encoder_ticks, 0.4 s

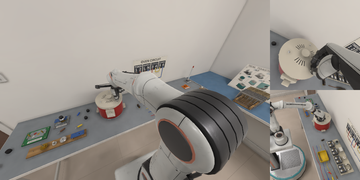R joints -8 -6 117 -29 41 19, 588 53 176, -1 1 -100, 98 -18 -1, 16, tips 21 47 176, 34 84 178, 8 85 178, -15 61 79, -31 60 72. Torso joints 384. Camera 21 123 682, 73 -30 -61, -38 -92 0
1960,1978,3379,1723,2517,2262,16,21,47,176,34,84,178,8,85,178,-15,61,79,-31,60,72,384

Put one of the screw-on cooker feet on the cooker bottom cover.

1856,2044,3311,1409,2778,2715,1,23,62,172,33,76,176,8,76,174,-15,62,79,-31,59,72,384
